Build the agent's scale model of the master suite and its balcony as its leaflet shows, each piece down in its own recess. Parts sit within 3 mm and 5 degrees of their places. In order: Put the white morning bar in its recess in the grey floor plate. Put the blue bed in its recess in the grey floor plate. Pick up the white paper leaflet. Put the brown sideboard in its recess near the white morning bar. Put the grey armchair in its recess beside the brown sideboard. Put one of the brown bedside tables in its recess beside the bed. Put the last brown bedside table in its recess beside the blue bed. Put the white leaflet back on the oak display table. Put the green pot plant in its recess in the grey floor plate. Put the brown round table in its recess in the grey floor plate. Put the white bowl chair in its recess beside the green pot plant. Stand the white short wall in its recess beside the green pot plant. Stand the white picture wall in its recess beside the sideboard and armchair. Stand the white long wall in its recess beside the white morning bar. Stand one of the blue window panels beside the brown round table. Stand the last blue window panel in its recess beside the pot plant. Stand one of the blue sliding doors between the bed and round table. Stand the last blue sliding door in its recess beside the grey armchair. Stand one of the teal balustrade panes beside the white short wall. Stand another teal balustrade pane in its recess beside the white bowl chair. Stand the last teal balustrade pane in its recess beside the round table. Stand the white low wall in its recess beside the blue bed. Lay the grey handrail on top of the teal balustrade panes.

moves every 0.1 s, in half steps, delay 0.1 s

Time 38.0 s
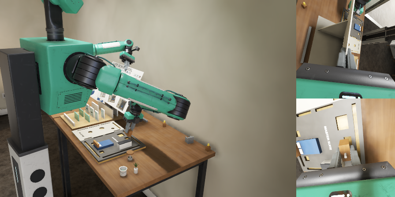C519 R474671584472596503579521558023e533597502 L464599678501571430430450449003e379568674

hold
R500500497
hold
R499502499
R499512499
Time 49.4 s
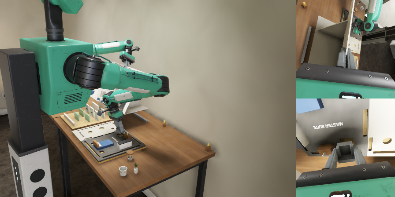C519 R461677597529596494445522581040e514588549 L463599678501571430430450449003e379568674

R500512497
R500510497
R499506499
R496502499
R493500499
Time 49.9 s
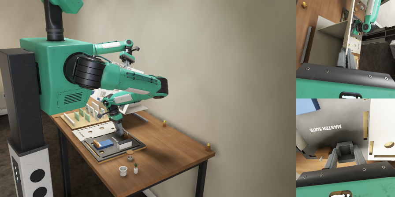C519 R461680597529595494445522581040e513590549 L463599678501571430430450449003e379568674

R493500499500500503500
R496504496503500517500
R497508494507500531500
R500514494509500538500
R500516494507500537500
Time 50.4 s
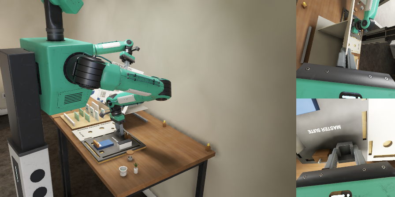C519 R461682597511599498443508581040e519592540 L464599678501571430430450449003e379568674

R498510496504500522500
hold
hold
hold
R498502496500500503513
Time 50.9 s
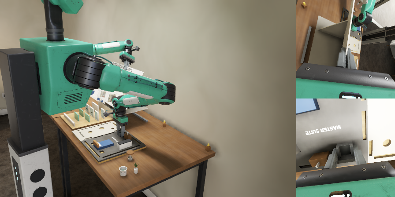C519 R461683597502600499442502581040e522593536 L463599678501571430430450449003e379568674

hold
R498500496500500500500
hold
R498492496
R500460497
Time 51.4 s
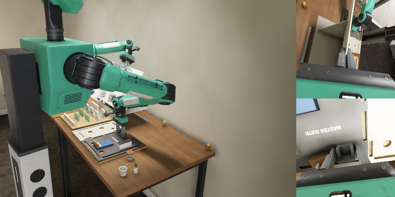C519 R461683597501600499442501581053e522593536 L463599678501571430430450449003e379568674

R507430501
R537444516503500497500
R571474533505498494503
R589492542504498493500
R594496543504498493500
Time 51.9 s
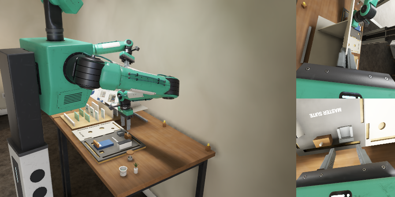C519 R474672603504600501441501581056e526584534 L463599678501571430430450449003e379568674

R591496546505498494500
R588496546507500493500
R585496549507500493500
R586496552507498493500
R586496552505498491500
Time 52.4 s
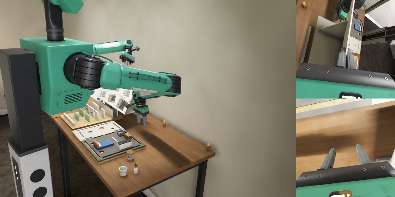C519 R499671618510599507440501580056e527581534 L463599678501571430430450449003e379568674

R583496555505500491500
R581496556507500493500
R583496555507498493500
R583496555507498493500
R579496554507498493500
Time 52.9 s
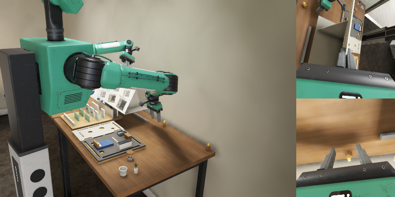C519 R522671634516598512440500580056e523582541 L463599678501571430430450449003e379568674

R565498544507498493500
R548502531507500493500
R526502513505500494500
hold
hold
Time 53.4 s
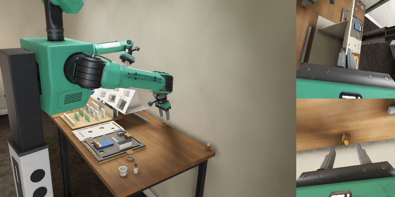C519 R533671642520597516439500579056e519583545 L463599678501571430430450449003e379568674

hold
R499502501500512500500
R499504504500526500500
R497504503500530500500
R497508500500528500500
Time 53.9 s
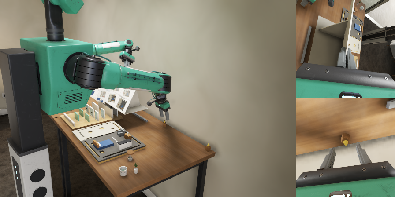C519 R533673643522597512452500588056e516585548 L463599678501571430430450449003e379568674

R499532499500516500500
R500554497
R500550494
R500530497501500499500
R500512497
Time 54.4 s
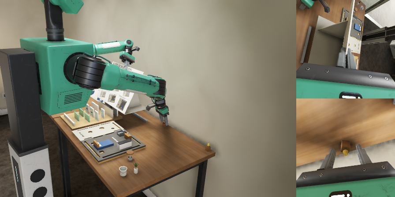C519 R533684643523597510458500591056e510592552 L464599678501571430430450449003e379568674

hold
hold
R498498496500500500460
R498498496500500500460
R497498497500500500460
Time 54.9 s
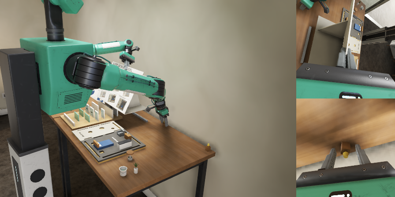C519 R533684643524597510458500591030e509592552 L463599678501571430430450449003e379568674

R498496496500500500470
R498496496
hold
hold
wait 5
R498484496
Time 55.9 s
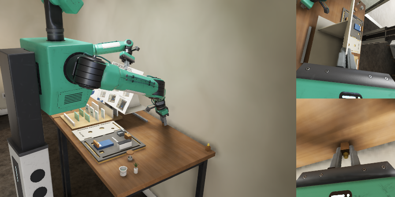C519 R533684643524597510458500591021e509592552 L463599678501571430430450449003e379568674

R495468493500498500500
R481448485501486501500
R462438473503472506500
R442444460502466507500
R426460451499466507500
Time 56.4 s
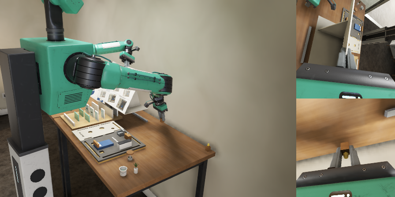C519 R525672638519597516443498582021e521583543 L464599678501571430430450449003e379568674

R417476445499466507500
R417484445499466507500
R416490444499464507500
R414490442499464507500
R414490442499466507500
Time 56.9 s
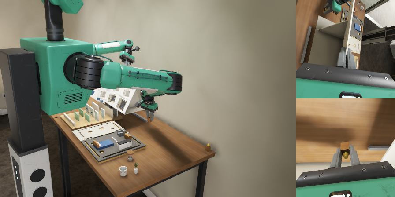C519 R503667624508598520420495559021e529578531 L463599678501571430430450449003e379568674

R414490442499466507500
R416490441499466507500
R417490442497466506500e505492491
R417490442497464506500e503490497
R414488442497464506500
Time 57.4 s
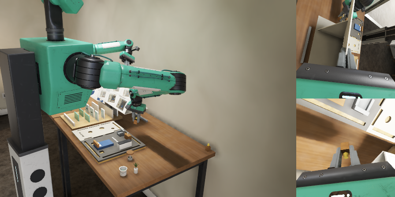C519 R482665610498598519406491533021e532577527 L464599678501571430430450449003e379568674

R417490442496466504500
R417490442495466506500
R416490441495466506500
R418488441496466504500
R418488441496466504500
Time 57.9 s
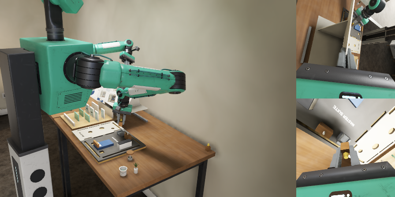C519 R457662593487598512401487498021e531576529 L463599678501571430430450449003e379568674

R418490441496466504500
R418492441496466504500
R418492441496466504500
R420500439494466503500
R423514442494466503500
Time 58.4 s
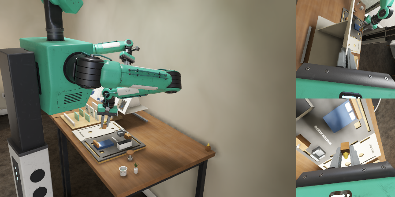C519 R435661577481598503407483467021e526579537 L463599678501571430430450449003e379568674

R436532452494466503500
R455544464494468503500
R475544477496476502500
R491534489499486501500
R498518496500494500500
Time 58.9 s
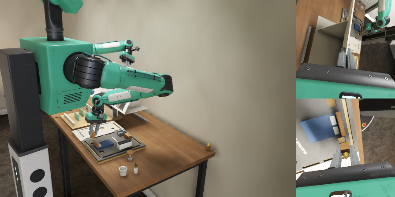C519 R424671569479598494419479445021e518586544 L463599678501571430430450449003e379568674

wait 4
R500500497
hold
R500500497
hold
hold
R501514496
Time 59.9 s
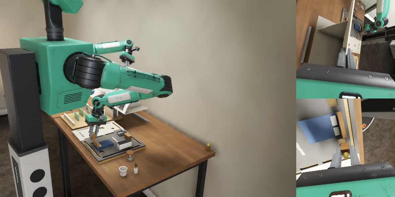C519 R424672569480598494419480445021e518587545 L463599678501571430430450449003e379568674

R503530494
R501528496
R501518499
R500512497
R500510497
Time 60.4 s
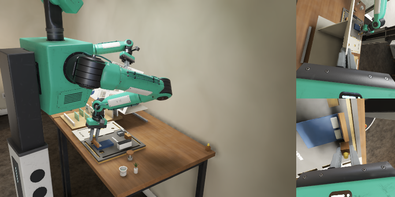C519 R425678568480598494419480445021e517590544 L463599678501571430430450449003e379568674

R500506500
R500502500
R500500503
R500500503504500498500
R500504500517500497500
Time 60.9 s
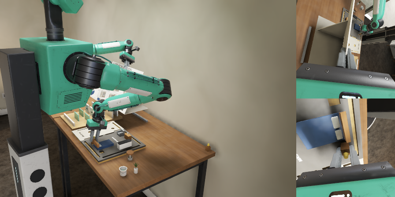C519 R425680569480598494419480445021e517591544 L463599678501571430430450449003e379568674

R500506494531500496500
R500508492537500496500
R500510492535500494500
R498506493521500495500
hold
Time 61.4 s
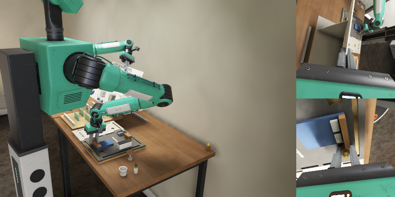C519 R425682569484596521419500442021e518599537 L464599678501571430430450449003e380568674

hold
R498500496499500501500
hold
hold
R498502496500500500513
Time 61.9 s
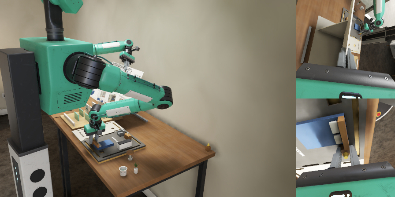C519 R425682569485596522419500442021e518599537 L463599678501571430430450449003e379568674

hold
hold
hold
R500490497
R500456497
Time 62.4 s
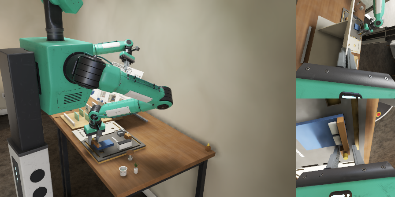C519 R425682568485596522419500442034e518598537 L463599678501571430430450449003e379568674

R507428498500502500500
R545444498501510501500
R588474497503518503512
R609492494504522501500
R609498494504524501500
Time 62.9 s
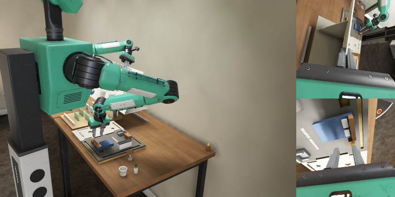C519 R438671568486596525413500450046e530586524 L463599678501571430430450449003e380568674

R606498494504524501500
R607498496503522500500
R607500496503522500500
R606498497504524501500
R607498496504524501500e513482406
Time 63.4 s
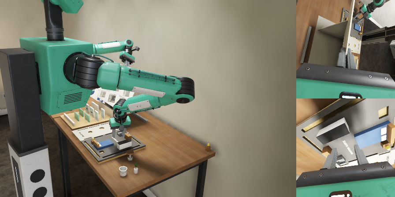C519 R468671568491595531405500470046e540576498 L463599678501571430430450449003e379568674

R610498496504524501500e508486409
R609500494503524500500e506478426
R607498496504522498500
R606498497504522498500
R609500497504522498500
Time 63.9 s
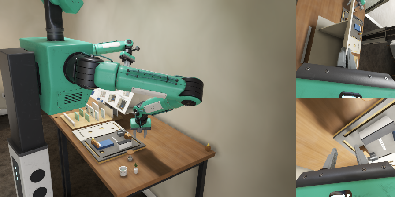C519 R498670567497593536400500492046e541570478 L464599678501571430430450449003e379568674

R610500496506524500500
R609498494504524501500
R607496496503524500500
R607498496503524497500
R607498496504522498500
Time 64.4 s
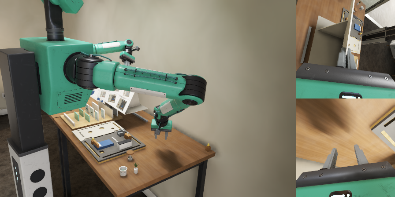C519 R529670567505592539401500515046e541567469 L464599678501571430430450449003e379568674

R609498494504522498500
R609498494503524497500
R609498494503524497500e503492514
R607498496503522497500
R607498496504522496500
